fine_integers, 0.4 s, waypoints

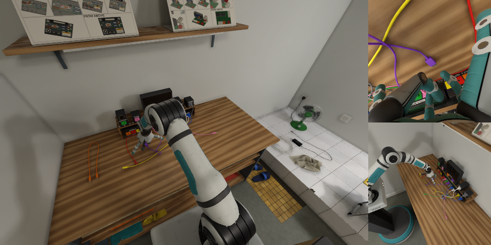R 735 134 56, 31 6 -95, 93 19 32, 49, tips 0 28 100, 112 -36 129, 20 28 146, -21 28 147, -112 -36 129. Base. Camera 19 154 866, 67 -30 -68, -41 -91 0
73495,13424,5589,18457,22540,3719,4896,0,2829,10007,11161,-3637,12917,2021,2776,14637,-2065,2802,14673,-11159,-3606,12947,0,0,0

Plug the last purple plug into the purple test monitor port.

72499,13310,697,18398,22485,3742,4883,0,2799,9973,11156,-3575,12918,2023,2759,14642,-2066,2785,14678,-11152,-3597,12958,-4,-1,0
